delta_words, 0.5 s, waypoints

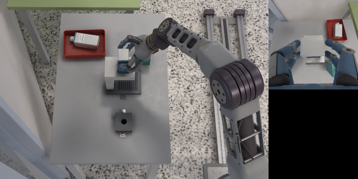R -20 1294 651, -65 76 -1, 0 1 100, 65, tips 19 -41 146, 18 40 146, -18 40 146, -18 -40 146. Base. Camera 2292, 1 93 37, 100 -1 0

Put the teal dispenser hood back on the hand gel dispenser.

R right 11 up 43 away 3 open 21t500489500i500512500m500512500r500488500 B500500500
